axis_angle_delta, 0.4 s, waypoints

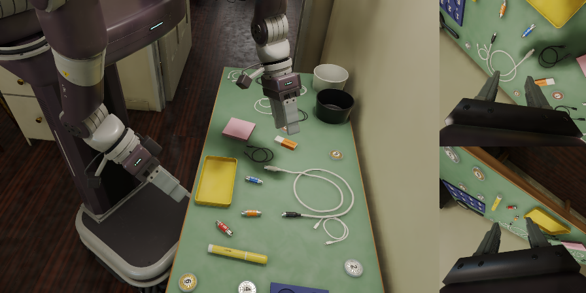R 381 -140 112, 62 29 -73, -77 41 -49, 54. L 474 146 136, 42 -16 -89, -74 52 -44, 54. Base. Camera 725 -437 660, -44 57 -69, 79 61 0

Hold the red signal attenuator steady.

right position: 1.9 1.7 -1.0; rotation: 0.30 0.24 -0.93 18.1; gripper: 5.1
left position: 2.0 -1.0 -0.8; rotation: 0.94 -0.16 -0.29 11.5; gripper: 5.1
base: 0.1 0.0 0.0
